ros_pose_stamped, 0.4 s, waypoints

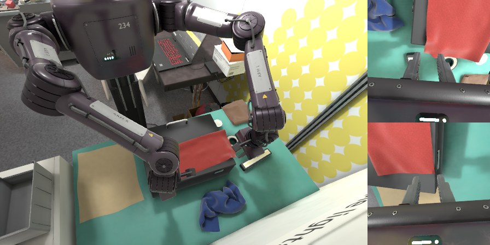R 544 -9 173, -24 7 -97, 97 -7 -25, 30. L 560 323 176, -15 -3 -99, -99 5 15, 30. Base. Camera 743 -65 848, -50 30 -82, 44 90 6
right_pose: {position: {x: 0.5443, y: -0.0088, z: 0.1735}, orientation: {x: -0.729, y: -0.673, z: 0.066, w: 0.109}}
right_gripper: {position: 0.0304}
left_pose: {position: {x: 0.5600, y: 0.3231, z: 0.1762}, orientation: {x: 0.688, y: -0.722, z: -0.039, w: 0.065}}
left_gripper: {position: 0.0298}
base: {forward: 0.0000, left: 0.0000, turn_left: 0.000}

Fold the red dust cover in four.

right_pose: {position: {x: 0.5458, y: -0.0185, z: 0.2078}, orientation: {x: -0.728, y: -0.672, z: -0.004, w: 0.137}}
left_pose: {position: {x: 0.5600, y: 0.3294, z: 0.2035}, orientation: {x: 0.762, y: -0.641, z: -0.039, w: 0.087}}
left_gripper: {position: 0.0338}
base: {forward: -0.0002, left: 0.0002, turn_left: 0.000}
